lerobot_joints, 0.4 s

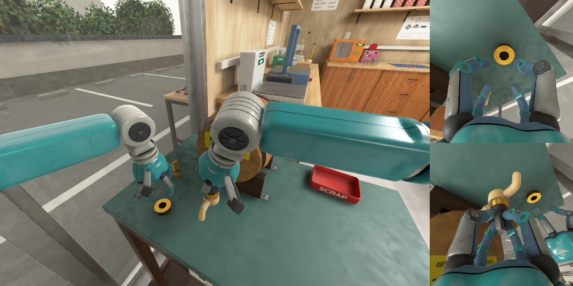R joints 48 14 -65 87 35 -75 11, 435 21 148, 30 22 -93, 39 86 33, 19, tips 0 -18 124, 13 0 124, 0 14 124, -14 0 123. L joints 36 24 -46 79 39 -83 18, 466 173 88, 10 -2 -100, -89 45 -10, 54, tips 0 34 122, 34 0 123, 0 -34 123, -34 0 123. Torso joints 653. Base. Head 2 34. Camera 162 2 451, 83 3 -56, 3 -100 0
{"right_j1.pos": 47.6, "right_j2.pos": 13.6, "right_j3.pos": -65.3, "right_j4.pos": 87.1, "right_j5.pos": 34.9, "right_j6.pos": -74.8, "right_j7.pos": 11.3, "right_grip.pos": 15, "right_thumb_x.pos": 0.0, "right_thumb_y.pos": -18.2, "right_thumb_z.pos": 123.5, "right_index_x.pos": 12.6, "right_index_y.pos": 0.0, "right_index_z.pos": 123.9, "right_middle_x.pos": 0.0, "right_middle_y.pos": 14.3, "right_middle_z.pos": 124.5, "right_ring_x.pos": -13.8, "right_ring_y.pos": 0.0, "right_ring_z.pos": 123.5, "left_j1.pos": 35.5, "left_j2.pos": 23.7, "left_j3.pos": -46.3, "left_j4.pos": 79.0, "left_j5.pos": 38.7, "left_j6.pos": -83.2, "left_j7.pos": 18.3, "left_grip.pos": 43, "left_thumb_x.pos": 0.0, "left_thumb_y.pos": 34.1, "left_thumb_z.pos": 122.4, "left_index_x.pos": 34.1, "left_index_y.pos": 0.0, "left_index_z.pos": 122.8, "left_middle_x.pos": 0.0, "left_middle_y.pos": -33.7, "left_middle_z.pos": 122.5, "left_ring_x.pos": -34.1, "left_ring_y.pos": 0.0, "left_ring_z.pos": 122.8, "t1.pos": 653.3, "forward.pos": 0.0, "left.pos": 0.0, "turn_left.pos": 0.0, "pan.pos": 1.9, "tilt.pos": 33.9}

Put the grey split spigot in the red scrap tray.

{"right_j1.pos": 47.9, "right_j2.pos": 13.9, "right_j3.pos": -64.8, "right_j4.pos": 88.4, "right_j5.pos": 35.2, "right_j6.pos": -76.0, "right_j7.pos": 11.9, "right_grip.pos": 14, "right_thumb_x.pos": 0.0, "right_thumb_y.pos": -16.5, "right_thumb_z.pos": 122.1, "right_index_x.pos": 5.9, "right_index_y.pos": 0.0, "right_index_z.pos": 121.3, "right_middle_x.pos": 0.0, "right_middle_y.pos": 10.1, "right_middle_z.pos": 121.2, "right_ring_x.pos": -4.1, "right_ring_y.pos": 0.0, "right_ring_z.pos": 121.4, "left_j1.pos": 40.8, "left_j2.pos": 25.0, "left_j3.pos": -46.4, "left_j4.pos": 76.0, "left_j5.pos": 37.1, "left_j6.pos": -74.1, "left_j7.pos": 7.1, "left_grip.pos": 45, "left_thumb_x.pos": 0.0, "left_thumb_y.pos": 34.4, "left_thumb_z.pos": 122.4, "left_index_x.pos": 34.8, "left_index_y.pos": 0.0, "left_index_z.pos": 122.8, "left_middle_x.pos": 0.0, "left_middle_y.pos": -35.1, "left_middle_z.pos": 122.5, "left_ring_x.pos": -35.8, "left_ring_y.pos": 0.0, "left_ring_z.pos": 122.8, "t1.pos": 653.3, "forward.pos": 0.1, "left.pos": 0.0, "turn_left.pos": 0.0, "pan.pos": 2.0, "tilt.pos": 33.8}
